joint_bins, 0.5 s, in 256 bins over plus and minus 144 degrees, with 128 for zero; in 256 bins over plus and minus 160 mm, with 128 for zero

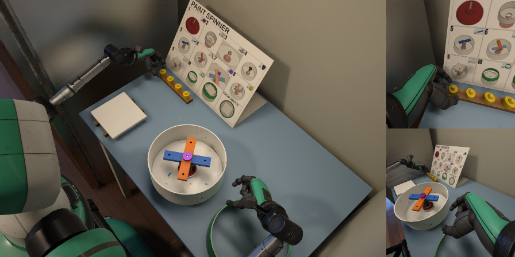R joints 29 34 8 100 84 -99 3, 459 -237 173, -33 55 -77, 86 52 0, 27, tips 15 18 124, 15 75 125, 6 43 74, -10 40 66, -22 39 60. L joints 31 36 -6 77 47 -52 37, 647 364 40, 30 -52 -80, -86 -50 0, 23, tips 15 -20 124, 15 -73 125, 6 -44 74, -10 -40 66, -21 -39 60. Torso joints 278. Base. Camera 131 -439 1096, 35 40 -85, 77 -64 1

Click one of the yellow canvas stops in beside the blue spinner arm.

128 128 128 128 128 128 128 71 128 128 128 128 128 128 128 128 128 128 128 128 128 128 128 128 128 128 127 128 129 128 62 128 128 128 128 128 128 128 128 128 128 128 128 128 128 128 128 128 128 128
